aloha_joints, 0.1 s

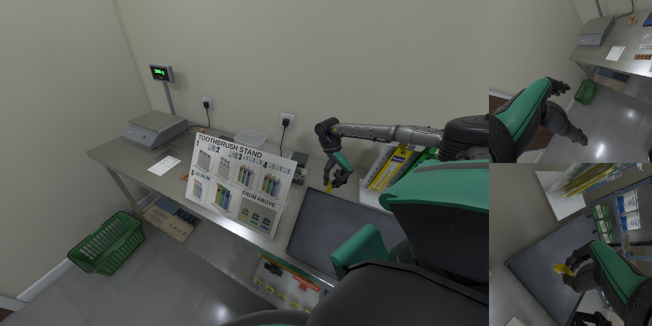R joints 91 85 -111 82 -95 101 -56, 285 -564 134, -12 39 -91, -70 -68 -20, 7, tips 15 34 124, 23 56 125, 6 55 125, -9 41 57, -21 40 52. L joints 77 57 -33 107 69 -107 33, 458 291 485, 0 0 -100, -100 0 0, 96, tips 15 12 123, 21 -106 124, 4 -106 125, -13 -107 122, -28 -104 102. Torso joints 431. Base. Head -31 39. Camera 74 -45 602, 66 -40 -63, -52 -85 0
[1.351, 0.999, -0.584, 1.864, 1.201, -1.874, 0.584, 1.00, 0.015, 0.012, 0.123, 0.021, -0.106, 0.124, 0.004, -0.106, 0.125, -0.013, -0.107, 0.122, -0.028, -0.104, 0.102, 1.592, 1.479, -1.937, 1.423, -1.649, 1.767, -0.985, 0.07, 0.015, 0.034, 0.124, 0.023, 0.056, 0.125, 0.006, 0.055, 0.125, -0.009, 0.041, 0.057, -0.021, 0.040, 0.052, 0.431, 0.000, 0.000, 0.000, -0.548, 0.680]

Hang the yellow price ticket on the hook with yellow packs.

[1.350, 0.999, -0.584, 1.863, 1.199, -1.873, 0.583, 1.00, 0.015, 0.012, 0.123, 0.021, -0.106, 0.124, 0.004, -0.106, 0.125, -0.013, -0.107, 0.122, -0.028, -0.104, 0.102, 1.657, 1.665, -1.856, 1.551, -1.766, 1.786, -1.243, 0.00, 0.017, 0.050, 0.119, 0.022, 0.050, 0.123, 0.005, 0.047, 0.122, -0.010, 0.042, 0.056, -0.021, 0.041, 0.052, 0.431, 0.000, 0.000, 0.000, -0.548, 0.680]
